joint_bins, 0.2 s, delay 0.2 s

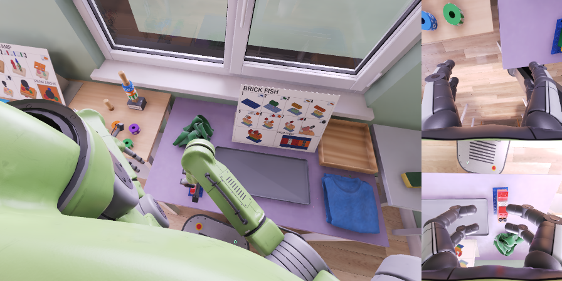R joints -61 -34 82 52 43 -123 1, 257 120 192, 1 1 -100, -21 98 1, 46, tips 19 -31 130, 18 31 131, -18 31 130, -18 -31 130. L joints 58 -47 75 76 48 -132 80, 233 445 197, 0 0 -100, 0 -100 0, 126, tips 18 74 147, 18 -74 147, -18 -74 147, -18 74 147. Torso joints 828. Base. Camera 90 23 895, 43 16 -89, 35 -94 0

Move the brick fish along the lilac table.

128 128 128 128 128 128 128 93 128 128 128 128 128 128 128 128 128 128 128 128 128 128 128 128 128 128 128 255 128 128 128 128 128 128 128 128 128 128 128 128 128 128 128 128
